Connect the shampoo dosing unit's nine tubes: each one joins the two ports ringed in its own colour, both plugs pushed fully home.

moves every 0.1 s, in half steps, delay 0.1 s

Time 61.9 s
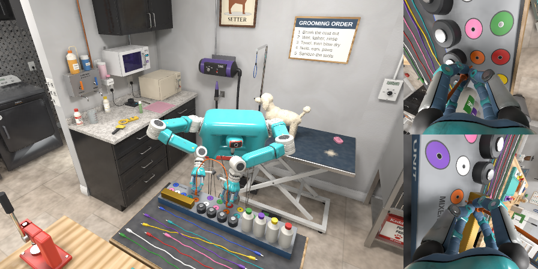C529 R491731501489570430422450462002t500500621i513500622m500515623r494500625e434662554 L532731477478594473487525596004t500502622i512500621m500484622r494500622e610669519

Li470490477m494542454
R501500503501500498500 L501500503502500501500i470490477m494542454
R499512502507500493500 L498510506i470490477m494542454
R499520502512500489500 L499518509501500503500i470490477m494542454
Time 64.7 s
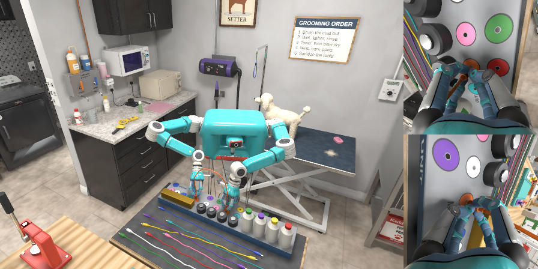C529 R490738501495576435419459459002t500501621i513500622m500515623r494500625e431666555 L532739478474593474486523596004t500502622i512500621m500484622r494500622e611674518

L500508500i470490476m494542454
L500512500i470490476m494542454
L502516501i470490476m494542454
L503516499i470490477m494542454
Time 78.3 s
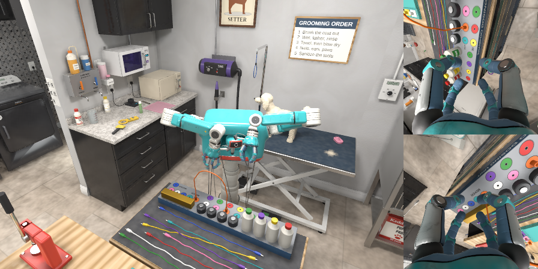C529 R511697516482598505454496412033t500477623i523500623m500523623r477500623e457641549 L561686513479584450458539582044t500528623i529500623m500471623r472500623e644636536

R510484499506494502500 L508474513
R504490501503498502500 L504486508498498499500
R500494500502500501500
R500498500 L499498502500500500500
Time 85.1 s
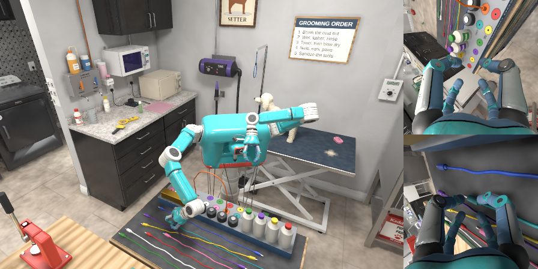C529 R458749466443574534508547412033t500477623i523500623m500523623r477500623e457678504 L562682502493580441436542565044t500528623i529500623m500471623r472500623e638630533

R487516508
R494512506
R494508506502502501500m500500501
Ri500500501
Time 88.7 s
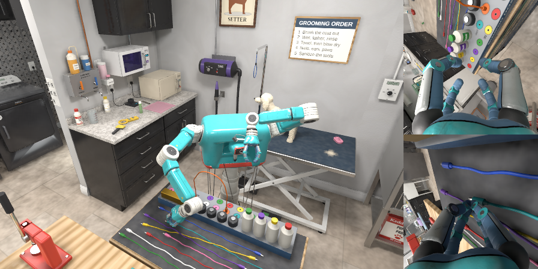C529 R457747466442574533511547413008t500493625i506500626m500515621r494500625e455676505 L563682502493580441436542565044t500528623i529500623m500471623r472500623e638630533

hold
Rr508500495
hold
Ri493500496r507500496
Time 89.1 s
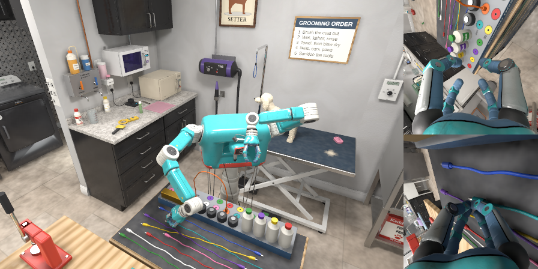C529 R457747466442574533511547413009t500493624i506500625m500516621r494500624e455676505 L563682502493580441436542565044t500528623i529500623m500471623r472500623e638630533

Rt500505497
Rr506500496
Rt500498498i500500498m500502501r499500498
Rt500488499i511500499m500505501r488500499
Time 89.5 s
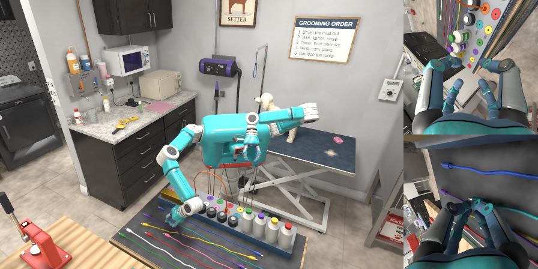C529 R457747466442574533511547413010t500493624i507500624m500516621r493500624e455676505 L563682502493580441436542565044t500528623i529500623m500471623r472500623e638630533

Rt500482499i518500499m500506502r482500500
hold
Rt500492500i511500500m500503501
Rr496500500
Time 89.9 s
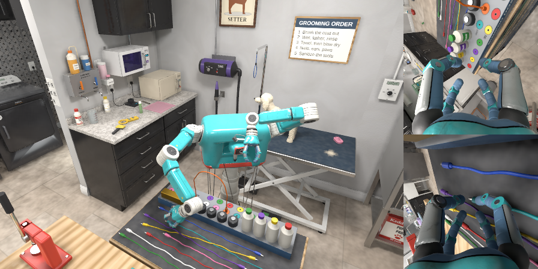C529 R457747466442574533511547413033t500476623i522500623m500522623r477500624e455676505 L563682502493580441436542565044t500528623i529500623m500471623r472500623e638630533

Ri501500500
Rt500501500
hold
R502494501
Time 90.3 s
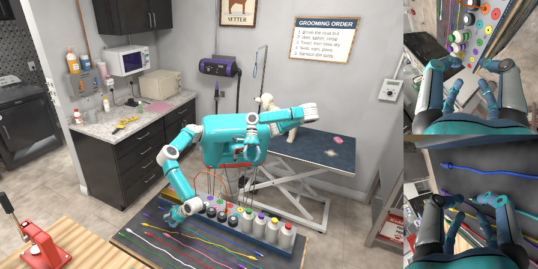C529 R457747466442574533511547413033t500476623i524500623m500522623r476500623e455676505 L563682502493580441436542565044t500528623i529500623m500471623r472500623e638630533

R508484498r501500500
R516476494t500501500i499500500
R525484488
R532494485
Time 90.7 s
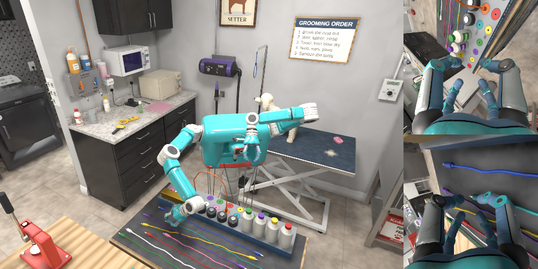C529 R460744464442574533511547413032t500477623i523500623m500522623r477500623e458675504 L563682502493580441436542565044t500528623i529500623m500471623r472500623e638630533

R529500485
R521502490
R509502497
hold
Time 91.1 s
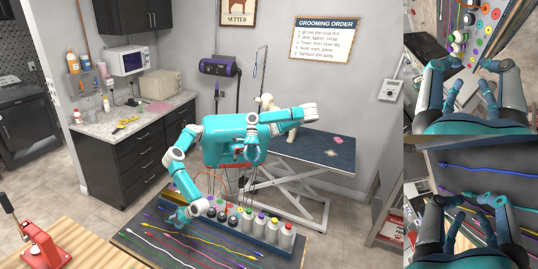C529 R465744462442574533511548413032t500477623i523500623m500522623r477500623e463678503 L563682502493580441436542565044t500528623i529500623m500471623r472500623e638630533

hold
hold
R490502508501494498500e489490505
R478506515501488498500
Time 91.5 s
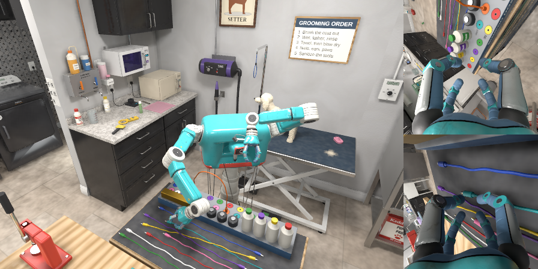C529 R464745462442574532513548413032t500477623i523500623m500522623r477500623e462677503 L563682502493580441436542565044t500528623i529500623m500471623r472500623e638630533

R469512518503484499500
R466518519504482498500
R470522516502484497500
R478520512501488498500
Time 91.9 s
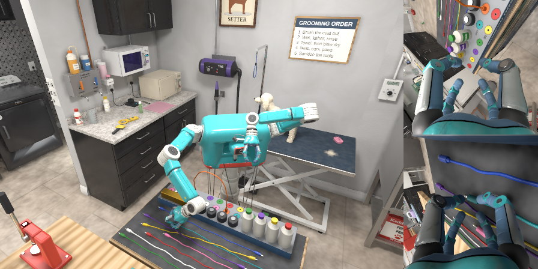C529 R458749466439575526524549416032t500477623i523500623m500522623r477500623e455676506 L563682502493580441436542565044t500528623i529500623m500471623r472500623e638630533

R487516508501492498500
R494510506500496500500
R497506505
R497506505
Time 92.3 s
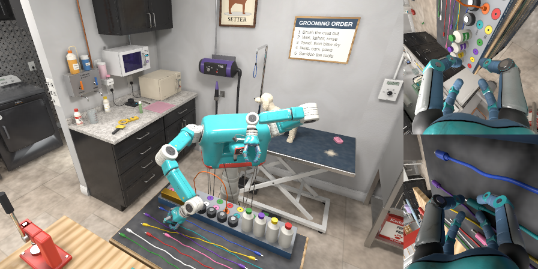C529 R456751466438575523527549417031t500477623i523500623m500521623r477500623e453676506 L563682502493580441436542565044t500528623i529500623m500471623r472500623e638630533

Rm500502501
hold
hold
hold
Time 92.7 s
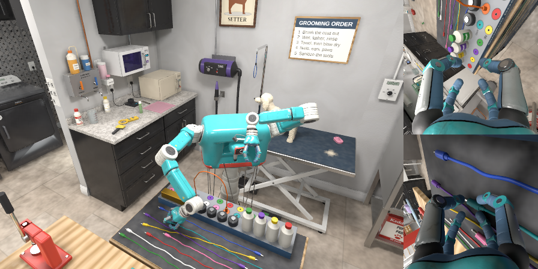C529 R456751466438575523528548417031t500477623i522500623m500521622r477500623e453676506 L563682502493580441436542565044t500528623i529500623m500471623r472500623e638630533

Rm500503501
Ri501500500
R497502505t500504500i495500500m500497501r505500500
R499498504503504499500
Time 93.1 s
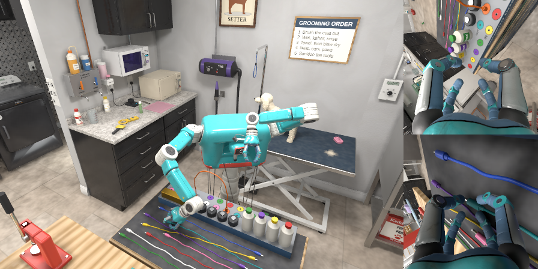C529 R456751466438575523528548417030t500478623i522500623m500521623r478500623e453676506 L563682502493580441436542565044t500528623i529500623m500471623r472500623e638630533

Rt500504501m500496501r505500500
Rt500504501i495500500m500494500r506500500
Rt500505500i495500500m500494500r506500500
Rt500506500i499500500m500499500r506500500
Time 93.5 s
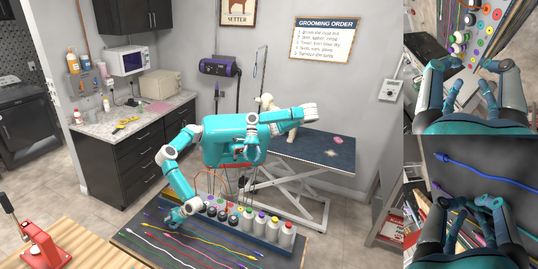C529 R456751466439575525526549417021t500484624i517500624m500517624r484500624e453677506 L563682502493580441436542565044t500528623i529500623m500471623r472500623e638630533

R499498502t500506499m500500499r506500499
R499500502t500505500i500500499r506500500
Rt500505500r506500500
R499500502t500505500r505500500
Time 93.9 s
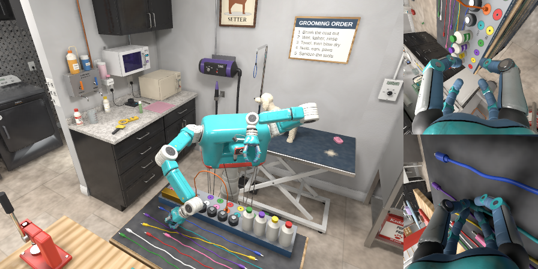C529 R456752466439575525526549417014t500490623i518500623m500517623r491500624e453677506 L563682502493580441436542565044t500528623i529500623m500471623r472500623e638630533

Rt500505500r506500500
R501502503t500506500r507500501
Rt500503499r508500501
Rt500505497i494500498m500495498r509500496
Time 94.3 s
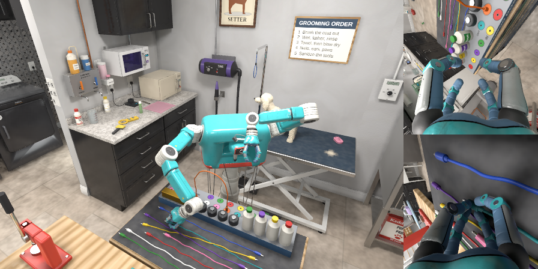C529 R456752466439575525526549417012t500493625i518500623m500518623r493500627e453677506 L563682502493580441436542565044t500528623i529500623m500471623r472500623e638630533

R499504502t500509495i489500496m500489496r513500491
hold
hold
R499500502i489500496m500490496r514500492
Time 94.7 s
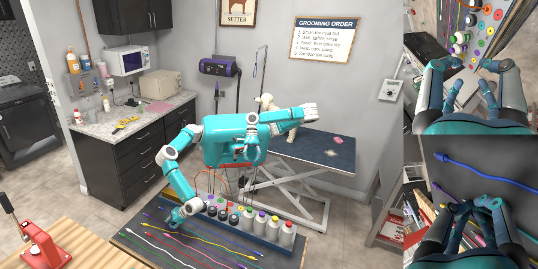C529 R456752466439575525526549417008t500494624i516500623m500515623r493500625e453677506 L563682502493580441436542565044t500528623i529500623m500471623r472500623e638630533

R499496502t500509495i488500495m500489495r515500491
R499490502t500510494i487500494m500488494r516500490
R501480503t500511494i486500493m500486494r518500489
R502472501t500511493i484500492m500485492r518500488
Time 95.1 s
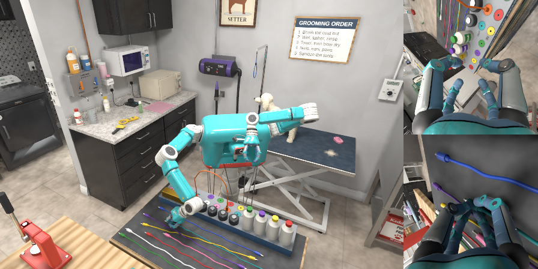C529 R456750466439575525526549417007t500495623i516500623m500515623r494500625e453676506 L563682502493580441436542565044t500528623i529500623m500471623r472500623e638630533

R502474501t500511494i485500492m500487493r517500489
R502486501m500487493
hold
hold
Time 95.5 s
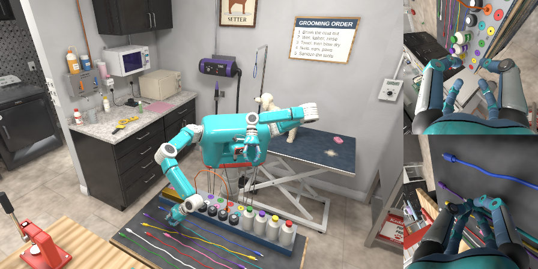C529 R456747466439575525526549417006t500495623i516500623m500515623r494500625e453674507 L563682502493580441436542565044t500528623i529500623m500471623r472500623e638630533

R499496502
R499490497499498502500
R499478487496496502500
R499460476491492506500
R501442465487488508500e517466497
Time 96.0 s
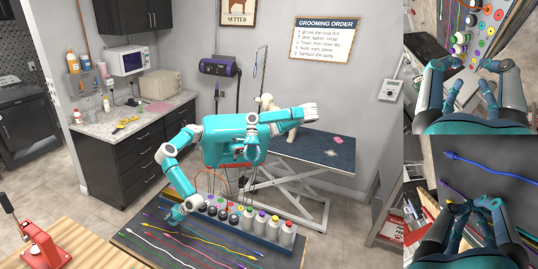C529 R456744464437575522527548417006t500495623i516500623m500515623r494500625e453672507 L563682502493580441436542565044t500528623i529500623m500471623r472500623e638630533

R510426456482482512500
R520410448477474516500
R529404452473470518500
R536406457472468520500
